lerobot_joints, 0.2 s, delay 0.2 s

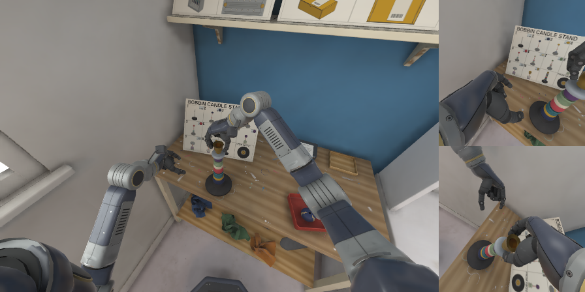R joints 3 65 -43 69 60 -85 -24, 555 55 265, 0 -1 -100, 35 94 -1, 40, tips 15 19 125, 23 74 125, 7 74 126, -10 40 65, -22 39 59. L joints 73 22 -69 114 28 -68 50, 511 206 196, 30 -56 -77, -88 -48 0, 43, tips 16 -7 125, 15 -87 126, 6 -44 74, -10 -40 66, -21 -38 59. Torso joints 602. Base. Camera 115 8 706, 71 7 -70, 10 -100 0
{"right_j1.pos": 3.3, "right_j2.pos": 65.0, "right_j3.pos": -42.6, "right_j4.pos": 68.8, "right_j5.pos": 59.5, "right_j6.pos": -84.6, "right_j7.pos": -24.2, "right_grip.pos": 42, "right_thumb_x.pos": 14.7, "right_thumb_y.pos": 19.3, "right_thumb_z.pos": 124.7, "right_index_x.pos": 23.4, "right_index_y.pos": 74.3, "right_index_z.pos": 125.1, "right_middle_x.pos": 6.6, "right_middle_y.pos": 74.1, "right_middle_z.pos": 125.5, "right_ring_x.pos": -10.0, "right_ring_y.pos": 40.4, "right_ring_z.pos": 65.4, "right_little_x.pos": -21.7, "right_little_y.pos": 39.3, "right_little_z.pos": 59.3, "left_j1.pos": 73.4, "left_j2.pos": 21.7, "left_j3.pos": -69.4, "left_j4.pos": 114.2, "left_j5.pos": 27.9, "left_j6.pos": -68.0, "left_j7.pos": 49.6, "left_grip.pos": 45, "left_thumb_x.pos": 15.6, "left_thumb_y.pos": -7.1, "left_thumb_z.pos": 124.5, "left_index_x.pos": 15.3, "left_index_y.pos": -86.7, "left_index_z.pos": 125.6, "left_middle_x.pos": 6.4, "left_middle_y.pos": -43.7, "left_middle_z.pos": 73.8, "left_ring_x.pos": -9.8, "left_ring_y.pos": -39.9, "left_ring_z.pos": 66.1, "left_little_x.pos": -21.1, "left_little_y.pos": -38.5, "left_little_z.pos": 59.2, "t1.pos": 601.5, "forward.pos": 0.0, "left.pos": 0.0, "turn_left.pos": 0.0}

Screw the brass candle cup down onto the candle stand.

{"right_j1.pos": -5.7, "right_j2.pos": 77.0, "right_j3.pos": -39.9, "right_j4.pos": 36.9, "right_j5.pos": 77.9, "right_j6.pos": -99.1, "right_j7.pos": -76.4, "right_grip.pos": 33, "right_thumb_x.pos": 14.7, "right_thumb_y.pos": 23.7, "right_thumb_z.pos": 124.7, "right_index_x.pos": 23.4, "right_index_y.pos": 71.8, "right_index_z.pos": 125.4, "right_middle_x.pos": 6.6, "right_middle_y.pos": 69.7, "right_middle_z.pos": 125.5, "right_ring_x.pos": -10.0, "right_ring_y.pos": 40.4, "right_ring_z.pos": 66.4, "right_little_x.pos": -21.5, "right_little_y.pos": 39.4, "right_little_z.pos": 59.7, "left_j1.pos": 73.5, "left_j2.pos": 21.7, "left_j3.pos": -69.4, "left_j4.pos": 114.3, "left_j5.pos": 27.9, "left_j6.pos": -68.0, "left_j7.pos": 49.5, "left_grip.pos": 45, "left_thumb_x.pos": 15.5, "left_thumb_y.pos": -7.2, "left_thumb_z.pos": 124.5, "left_index_x.pos": 15.3, "left_index_y.pos": -87.2, "left_index_z.pos": 125.6, "left_middle_x.pos": 6.4, "left_middle_y.pos": -43.7, "left_middle_z.pos": 73.9, "left_ring_x.pos": -9.8, "left_ring_y.pos": -39.8, "left_ring_z.pos": 66.1, "left_little_x.pos": -20.8, "left_little_y.pos": -38.5, "left_little_z.pos": 59.2, "t1.pos": 601.5, "forward.pos": -0.1, "left.pos": 0.1, "turn_left.pos": 0.0}
